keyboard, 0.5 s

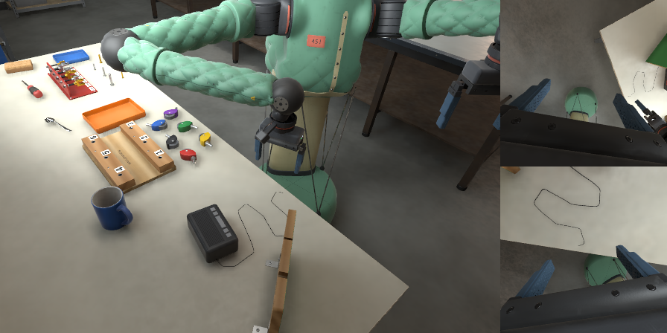R 102 607 717, 0 100 0, -89 0 45, 109. L 465 360 569, 0 100 0, -100 0 -2, 110. Camera 744, 3 66 75, 100 -4 0

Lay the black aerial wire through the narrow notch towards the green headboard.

R> d1 f52 x52
